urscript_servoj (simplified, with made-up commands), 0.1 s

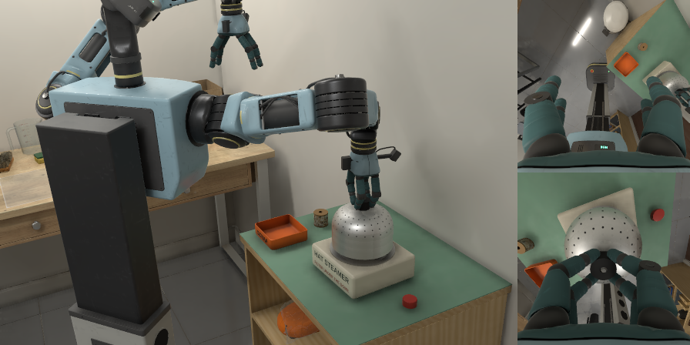R joints 49 115 -67 125 -85 69 -22, 292 -464 206, 0 0 -100, -82 -57 0, 8, tips 19 -12 130, 19 12 130, -19 13 130, -19 -14 130. L joints 137 -9 -120 49 -33 98 -41, 473 -46 495, 0 0 -100, 0 -100 0, 112, tips 19 66 131, 19 -66 131, -19 -66 131, -19 66 131. Torso joints 826. Base. Camera -893 -774 813, 82 41 -39, 42 -91 -6
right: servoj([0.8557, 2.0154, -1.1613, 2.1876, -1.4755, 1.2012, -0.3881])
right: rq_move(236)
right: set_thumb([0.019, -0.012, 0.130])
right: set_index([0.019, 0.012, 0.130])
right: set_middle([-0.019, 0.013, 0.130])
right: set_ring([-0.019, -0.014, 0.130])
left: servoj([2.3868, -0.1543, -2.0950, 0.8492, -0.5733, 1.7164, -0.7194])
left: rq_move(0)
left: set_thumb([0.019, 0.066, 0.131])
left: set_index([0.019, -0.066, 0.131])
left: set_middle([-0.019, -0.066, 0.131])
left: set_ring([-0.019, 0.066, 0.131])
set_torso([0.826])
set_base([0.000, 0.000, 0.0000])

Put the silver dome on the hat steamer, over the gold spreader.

right: servoj([0.8392, 2.0012, -1.1836, 2.1809, -1.5000, 1.1675, -0.3799])
right: rq_move(255)
right: set_thumb([0.018, -0.003, 0.126])
right: set_index([0.019, -0.006, 0.122])
right: set_middle([-0.019, -0.004, 0.122])
right: set_ring([-0.019, 0.004, 0.122])
left: servoj([2.3868, -0.1534, -2.0951, 0.8503, -0.5733, 1.7161, -0.7195])
